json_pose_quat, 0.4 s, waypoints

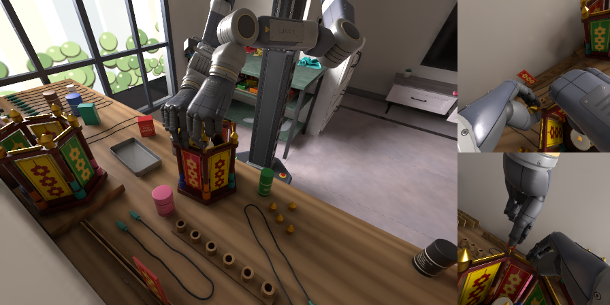R 707 14 982, 48 27 -84, 86 4 50, 0, tips 16 53 120, 25 54 127, 6 51 125, -10 41 62, -21 39 56. L 707 72 1014, 0 0 -100, -100 -1 0, 9, tips 15 -34 124, 24 -56 125, 6 -60 125, -10 -42 56, -22 -42 51. Base. Camera 1040 301 1307, -69 -34 -64, -47 88 4
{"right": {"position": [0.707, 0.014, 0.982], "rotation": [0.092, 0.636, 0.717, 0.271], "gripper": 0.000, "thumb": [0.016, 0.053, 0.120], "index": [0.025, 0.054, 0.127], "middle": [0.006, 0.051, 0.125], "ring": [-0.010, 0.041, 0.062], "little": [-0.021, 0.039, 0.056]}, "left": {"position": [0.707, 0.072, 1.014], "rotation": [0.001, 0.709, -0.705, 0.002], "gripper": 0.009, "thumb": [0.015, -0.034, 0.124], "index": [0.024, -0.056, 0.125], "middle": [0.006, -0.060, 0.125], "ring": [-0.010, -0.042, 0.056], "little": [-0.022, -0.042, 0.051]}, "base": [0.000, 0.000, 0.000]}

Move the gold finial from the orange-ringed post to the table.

{"right": {"position": [0.706, 0.014, 0.982], "rotation": [0.089, 0.638, 0.718, 0.265], "thumb": [0.015, 0.043, 0.123], "index": [0.023, 0.052, 0.125], "middle": [0.006, 0.053, 0.125], "ring": [-0.010, 0.041, 0.064]}, "left": {"position": [0.704, 0.083, 1.019], "gripper": 0.000, "thumb": [0.015, -0.045, 0.120], "index": [0.022, -0.051, 0.123], "middle": [0.005, -0.051, 0.122], "ring": [-0.010, -0.043, 0.056], "little": [-0.021, -0.041, 0.051]}}
